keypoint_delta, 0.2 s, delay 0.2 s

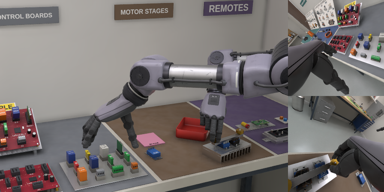R 242 545 1234, -1 100 1, -25 1 -97, 17, tips 15 30 124, 22 62 125, 5 62 125, -12 42 56, -28 40 51. L -73 448 970, 0 100 0, 99 0 -17, 96, tips 15 12 123, 26 -105 124, 5 -106 125, -16 -106 122, -40 -102 103. Base. Camera 1483, 1 32 95, 100 -2 0

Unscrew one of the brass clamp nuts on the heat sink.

R499499501479501480525500517t501518494i499492498m500490496r500499501l500500500 L500500500500500499500500499 B500500500
